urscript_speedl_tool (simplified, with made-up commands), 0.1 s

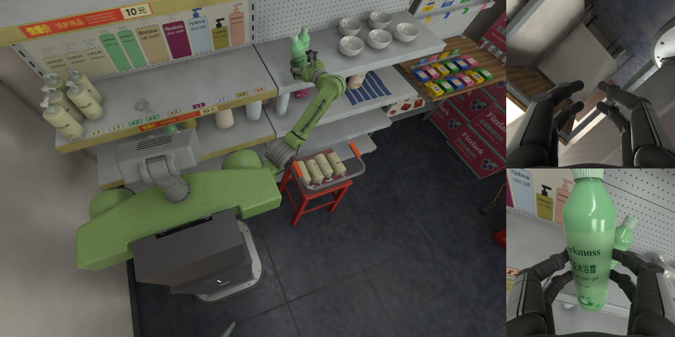R 203 684 889, -33 26 91, 85 -33 40, 53, tips 19 -34 146, 18 35 146, -18 34 146, -18 -34 146. L -391 1411 74, 20 19 -96, 65 71 27, 20, tips 18 18 146, 18 -18 147, -18 -18 147, -18 18 147. Base. Camera 1863, 0 88 47, 100 0 0

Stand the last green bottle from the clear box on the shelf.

right: speedl(in_tool([0.009, -0.119, 0.154, 0.36, 0.32, 0.79]), a=5)
right: rq_move(178)
right: set_thumb([0.000, 0.000, 0.000])
right: set_index([0.000, 0.000, 0.000])
right: set_middle([0.000, 0.000, 0.000])
right: set_ring([0.000, 0.000, 0.000])
left: speedl(in_tool([0.000, 0.000, 0.000, 0.00, 0.00, 0.00]), a=5)
left: rq_move(216)
left: set_thumb([0.000, 0.000, 0.000])
left: set_index([0.000, 0.000, 0.000])
left: set_middle([0.000, 0.000, 0.000])
left: set_ring([0.000, 0.000, 0.000])
set_base([0.000, 0.000, 0.00])
